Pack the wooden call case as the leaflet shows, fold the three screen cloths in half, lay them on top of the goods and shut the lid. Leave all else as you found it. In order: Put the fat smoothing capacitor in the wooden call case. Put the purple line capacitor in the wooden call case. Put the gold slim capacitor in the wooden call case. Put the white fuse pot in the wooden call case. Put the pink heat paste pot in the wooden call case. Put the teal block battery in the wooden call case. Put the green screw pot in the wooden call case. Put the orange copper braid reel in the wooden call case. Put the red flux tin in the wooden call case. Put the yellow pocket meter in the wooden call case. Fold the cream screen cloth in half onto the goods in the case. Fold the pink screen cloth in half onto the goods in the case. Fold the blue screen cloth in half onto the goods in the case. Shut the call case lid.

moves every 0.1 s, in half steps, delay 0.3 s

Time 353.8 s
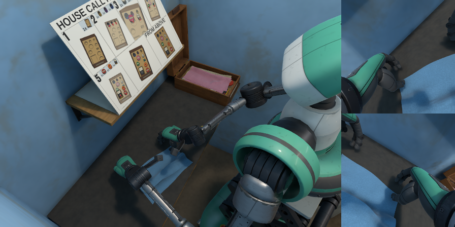C549 R488721393481598507427481565037t515521624i524573625m506573625r490540566l479539559e584675425 L450722363492598518567519428037t515479624i524427625m506427625r490460566l479461560e530687278

hold
R501502502
Lt500501501
Rt500499500
hold
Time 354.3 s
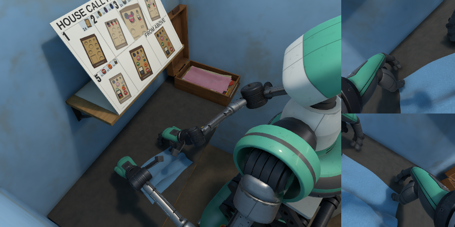C549 R488722393481598507427481565037t515522624i524573625m506573625r490540566l479539559e585675425 L450723363492598518567519428036t515479624i524427625m506427625r490460566l479461560e530688278

R496502502 L498504501t500502500
R493502505t499498500 L496504502
R489502509 L493504503t501502500
R484502515 L490504506
R480504519t500502500 L487504510
R476504521t500504500 L485506510t499498500
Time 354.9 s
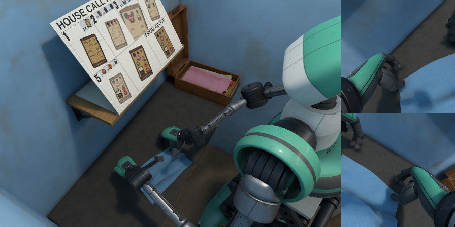C549 R488722393481598507426481565038t515520624i524573625m506573625r490540566l479539559e585675425 L450723363492598518567519428037t515479624i524427625m506427625r490460566l479461560e530688279

R475504523t501507500 L483506511t499495500
R472504527t501508500 L481506512t498492499
R471504525 L481506512t498491499
R473504524t501507499 L481506512t498490499
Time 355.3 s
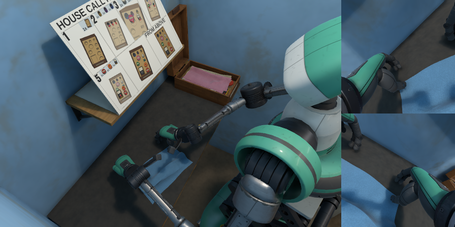C549 R484722395481598506426482565043t514515625i524573625m506573625r490540566l479539559e583674424 L448723365492598518567519428043t516486625i524427625m506427625r490460566l479461560e528688280

R477504522e487484501 L482506509t499491499
R479504522t501506499e484478504 L484504509t499492499
R480502519t500505499e486480503 L486504508
R484502513e489484500 L488502507
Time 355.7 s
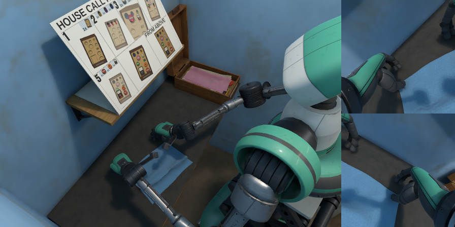C549 R479722400481598506426482565039t515519625i524573625m506573625r490540566l479539559e581673423 L445723367492598518567519428040t515482624i524427625m506427625r490460566l479461560e525688283

R489502509e491490499 L491502506t500497500
R492500507t500502500 L495502504t500498500
Rt500501500 Lt500500501
Rt500500501
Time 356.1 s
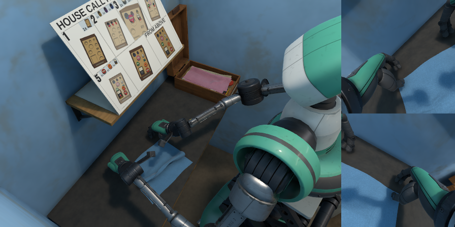C549 R476723403481598507426481565035t515523624i524573625m506573625r490540566l479539559e579669424 L442723368492598518567519428034t515476624i524427625m506427625r490460566l479461560e523688285

Rt500499501 L498502501t500501500
Rt499498500
Rt499496500i500502500m500501500 Lt500501500
R500494500t499489500i500506500m500506500 L500496500t500501500
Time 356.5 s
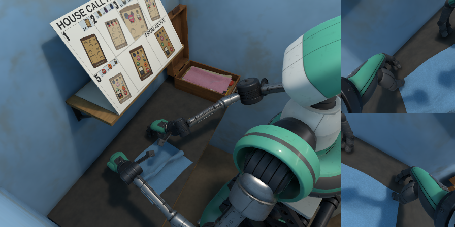C549 R475722404481598507427481565034t515524624i524573625m506573625r490540566l479539559e578668424 L442723369492598518567519428034t515476625i524427625m506427625r490460566l479461560e523688285

R500486500t500488500i500506500 L500488500t500502500
R503478497t500491500 L503480497
R508474493499500498500t500498500 L509474494499500498500
R517472484498502496500t500501500 L514472488498498496500
R526474474497502497500 L522472480498498496500
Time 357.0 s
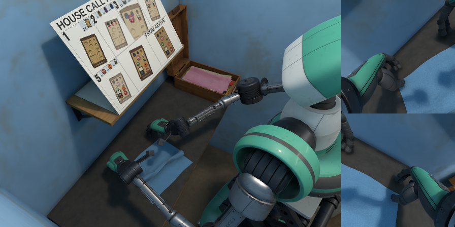C549 R475722404481598507427481565044t515518624i524577625m506577625r490540566l479539559e578668424 L442723369492598518567519428035t515477624i524427625m506427625r490460566l479461560e522687285

R535478464494502496500 L531476470496498495500
R544484459493504494500 L539480463493498494500
R550490452495504493500e507508501 L544486459493498494500
R552494448493504494500e506510500 L545492458493498494500
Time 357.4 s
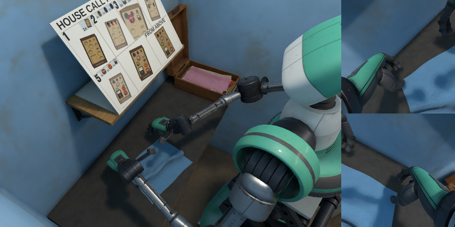C549 R478716401482598506427483566051t515514624i524579625m506579625r490540566l479539559e579667426 L444717366493598518568517429037t515479624i524427625m506427625r490460566l479461560e523686282

R551498451493504492500e507512497 L544498460494498491500
R548504454493504492500e508514493 L541504462494500491500
R541508462495504493500 L535508469495500493500
R531512470496504495500 L529512475496498495500
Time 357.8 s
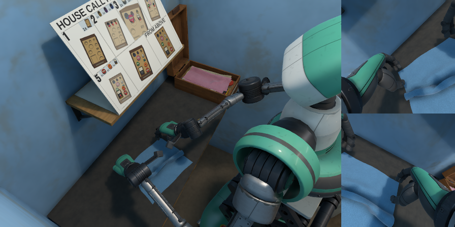C549 R488714391486599502428488569050t515514624i524579625m506579625r490540566l479539559e581669427 L453714358497599513570512429037t515479624i524427625m506427625r490460566l479461560e529685275

R521516478 L519518484497498497500
R512518487 L511520489
R506512493499500498500
L502504499
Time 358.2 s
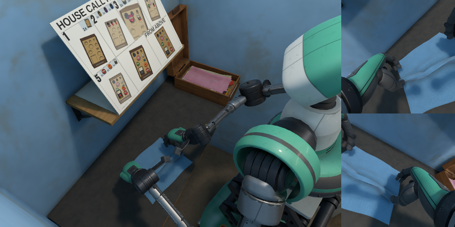C549 R497715383490599498430494571050t515514624i524579625m506579625r490540566l479539559e582672425 L461715351501599510571507430037t515479624i524427625m506427625r490460566l479461560e536684270

hold
hold
R500506500 L500506500
R500512500 L500512500
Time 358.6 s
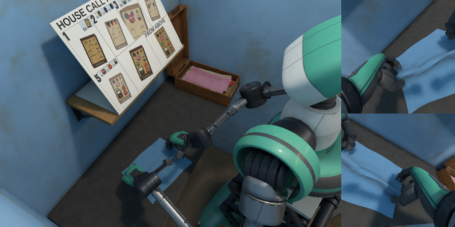C549 R498718381491600498430496571050t515514624i524579625m506579625r490540566l479539559e583674424 L462718350502600509571506430037t515479624i524427625m506427625r490460566l479461560e538684269

R500516500 L500516500
R500514500 L500516500
R501514502 L500514500
R501512502 L500512500
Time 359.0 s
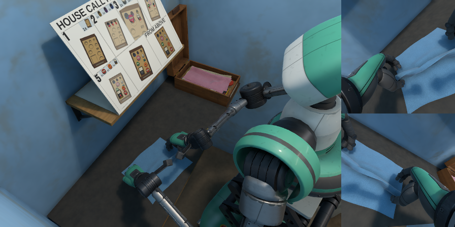C549 R498719381491600497430496571050t515514624i524579625m506579625r490540566l479539559e583674424 L462720350502600509571505430037t515479624i524427625m506427625r490460566l479461560e538684269

R500508500
L500504500
hold
hold
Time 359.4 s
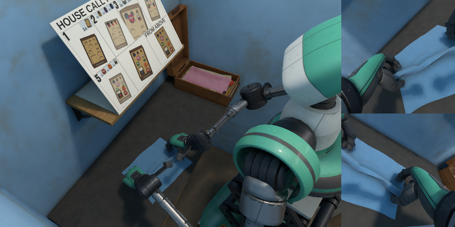C549 R498722382491600498430496571050t515514624i524579625m506579625r490540566l479539559e584675423 L462723350502600509571505430037t515479624i524427625m506427625r490460566l479461560e539684270

R500500500
hold
Rt500503500i500497500m500497500 Lt500497500i500502500m500502500
R499500503t500509500i500492500m500491500 Lt500492500i500508500m500508500
R497500503t500512500i500488500m500488500 Lt500489500i500511500m500511500
R496500506t500511500i500488500m500488500 Lt501498500i500501500m500501500
R495500504500498500500t500510500i500489500 Lt501492498i500503499m500503499r500500498l500500498
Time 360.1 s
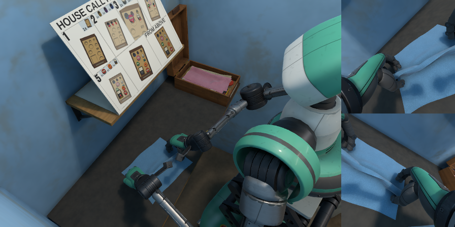C549 R498722381491600497430496571049t515514624i524579625m506578625r490540566l479539559e584675423 L462723350502600509571505430036t515478624i524427625m506427625r490460566l479461560e539684270

R494500507t500508500i500495500m500494500 Lt500498500i500504500m500504500r499500500l501500500
R494498507t500503500i500496500 Lt500497500i500503500m500503500
R494498507t500499500i500499500m500499500 Lt501493498i499505499m500504499r500500498l500500499
R493498505t500505499i499495499m500497499 Lt500501500i500499500m500499500r500500501l500500501
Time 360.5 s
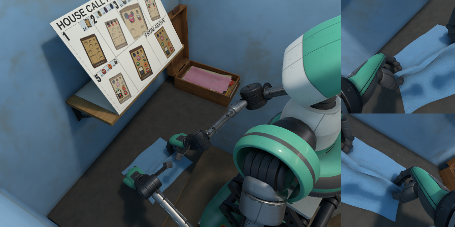C549 R498723382491600497430496571022t515527624i524564626m506565626r490540566l479539559e584675423 L462723350502600509571505430021t515470624i524434625m507434625r490460566l479461559e539684270

R493500505t501512497i499493498m500494498r500500497l500500498 Lt500497499i500502499m500503499r500500499l500500499
R494500507500498500500t502515496i499492498m500492497 Lt500493498i500504499m499505499r500499498l500499498
R496498506t501510497r500500497l501500497 Lt501487496i499507498m499507498r500500497l501500497
R496498506t500502500i500498500m500498500r500500497 Lr500500497l501499497
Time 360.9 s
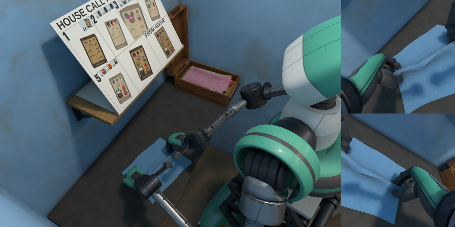C549 R496723383491600497429496571015t515531624i524560625m506561625r490540566l479539559e583675423 L462723350502600509571505430010t516464623i523439625m506439624r490460565l479461559e539684270

R495500504t500499500i500499500l501501498 Li499504499m500503499r500500497
R497500503t500499500m500500501r500500497l500500498 Lt500496499l500500498
R499500503t500499500r500501498l500500498 Lt500498500i500503500m500501500r500500497l500500498
R499500503t500498501l500500499 Lt500500501i500501500l500500498
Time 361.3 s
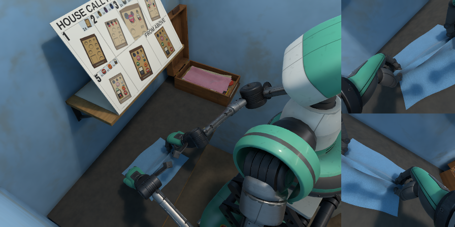C549 R495722384492600497429496570000t516540622i523555624m506556623r490540563l479540556e583674424 L462723350502600509571505430000t516458621i523443624m506443623r490460563l479461557e539684270

Rm500501500r500501501l500500501 Lt500502501i500501500m500499501r500499497l500499498
Rt500498501i500501501l500500502 Lt500502501
Rr500500503l500500502 Lt500503501i500500501r500498500l500499500
Rl500500502 Lr500499502l500500502
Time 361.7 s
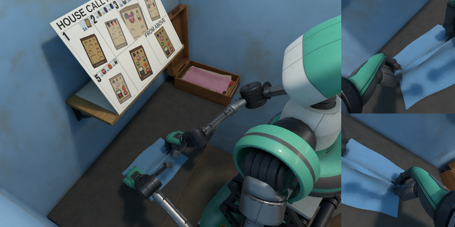C549 R495723385492600497429496570003t516538623i523555624m506556625r490541560l479540554e583674424 L462723350502600509571506430000t516459622i523443624m506444623r490460559l479460554e539684270

Rr500500502 Lt500503501r500500503
Ri500499500l501500501 Lm501500501r500501503l501501503
Rt500499500m500500501r500500501l501500501 Lm501499501
R501498497501500502500t500496500i501504500m500504501r500500501 L502498499t499505501i501496501m500496501r500500502l500500502
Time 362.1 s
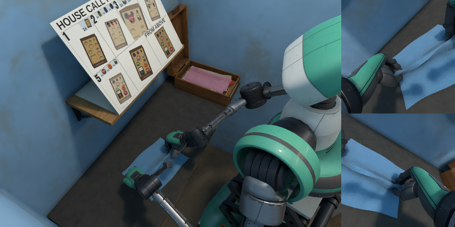C549 R494723385492600497429496570005t515536624i523556625m506556624r490541562l478540556e583674424 L462723350502600509571505430003t516462623i523443625m506443624r490458559l478459553e539684270

R501496497t500490501i501512501m500511501r500500502l500500502 Lt499511501i501489501m500489501r500501503l500500502
R503496497503500503500t500486500i500517500m500516500e498496505 L503498497t500515500i501485500m500485500r500501503
R505498496503500503500m500514500r500500502 L504498494503500503500t500512500m500488500r500501503l500500502
R505500496503500503500l500499501 L506498493
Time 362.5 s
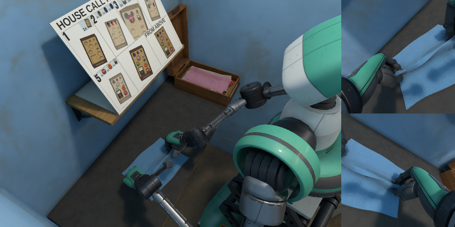C549 R494722385491600497429495570007t515535624i523556625m506557625r490541564l479540557e583674424 L462723350502600509571505430007t515464624i523442625m506442625r490459562l479460556e539684270

R505498496503500503500m500502500 L507498495503500503500i500497500l500501501
R507498495503500503500i500501500 L505500496503500503500l501501501
R507500495503500503500 L505502496503500503500
R505502496 L505502496
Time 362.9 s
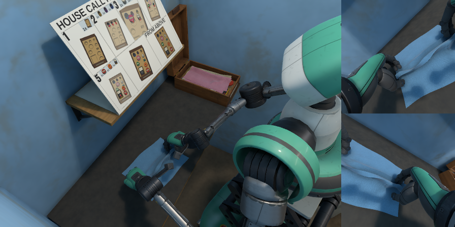C549 R495722384489599500429492570037t515521624i524572625m507574625r490541566l479539559e583674424 L463723349500599511571507430036t515479624i524428625m506427625r490460565l478460558e541684269

R505504496 L505502496
R503504497 L503504497
R503506497 L503504497
L501504497
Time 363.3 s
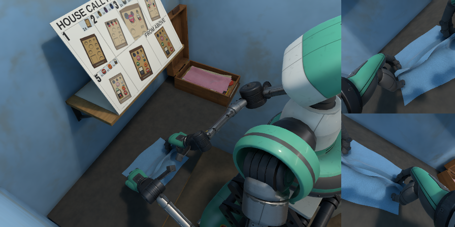C549 R496722384487599502429489570038t515521624i524573625m507573625r490541566l478539560e583674424 L464723348498599513571510430038t515480624i524427626m506427625r490460566l479461559e543685268

R502504499 L502504499
hold
hold
hold
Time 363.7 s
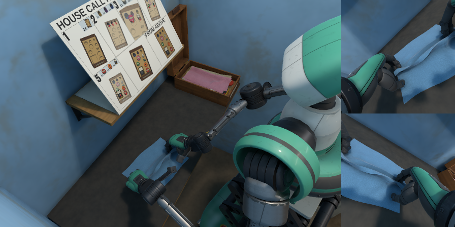C549 R497723383487599502429490570038t515521624i524573625m506573625r490541566l478539560e584675424 L464724348498599513571510430037t515479624i524427626m506427625r490460566l479461559e544684268

R500500500t499496501i500503500m500504500 Lt500504500i500498500m500498500
R501500497t499489501i500509500m500511500 L502502499t501508500i500495500m500495500
R503500497t499482500i500512500m499516500 Lt501509500
R506500493t500481500 L503502497t501510500
R506502493t500483499i500505500m500504500 Lt500509500
R506502493t500487499m500499500 L503502497
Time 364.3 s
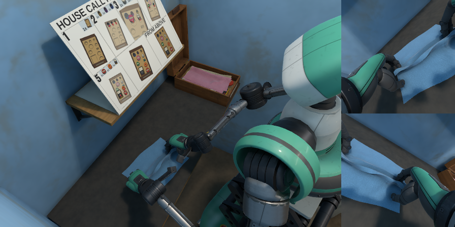C549 R497723383487599502429489570043t515520624i524577625m507578625r490541566l478539560e584675424 L465724348498599513571510430040t515480624i524424626m506425625r490460566l479461559e544684268

R508502493 L503502497
R508502493t500496500i500499500 L503502497t500506501
R506500493t500509501i500496500m500497500r500500499l500500499 L503502497
R504500494t501517500i500493500m500494499r500500497l501500497 Lt500505501
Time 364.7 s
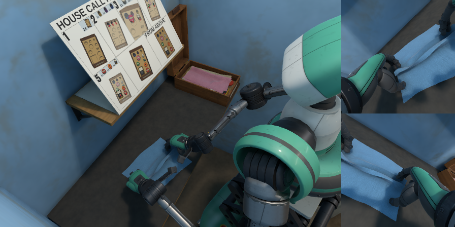C549 R498723382487599502429490570067t515505624i524586626m506588625r490541566l478539560e584675424 L465724347498599513571510430048t515485624i524422626m506422625r490460566l479461559e545684267

R503500497t501520499i499492500m500493499
Rt500498500i500504500m500502501r500500501l500500501
R500500500m500505501l500500502 Lt500505500
Rt499489500 Lt500504500
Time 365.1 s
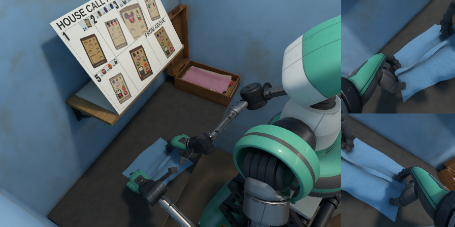C549 R499723381487599501429490570060t515509625i524582626m506584625r490541565l479539559e584676423 L465723347498599513571510430049t515486625i524422626m506422625r490460566l479461559e545684267

Rt500493500
Rt500494499
hold
Rt500501500i500498500m500497500
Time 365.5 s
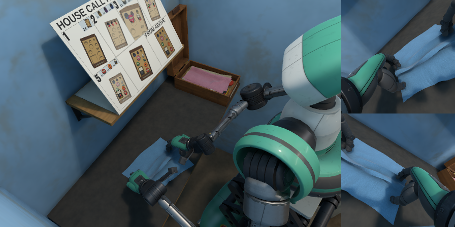C549 R499723381487599502429490570060t515511625i524586626m506586626r490541566l479539559e584676423 L465723347498599513571510430049t515486625i524422626m506422625r490460566l479461559e545684267

R500494500t500506500i500492500m500492500 L501500497
R500488500i500495500m500495500 L501498497t499503500
R498484501t500505500i500495500m500495500 L500496500
R499482503t500504500i500496500m500496500 L498494501
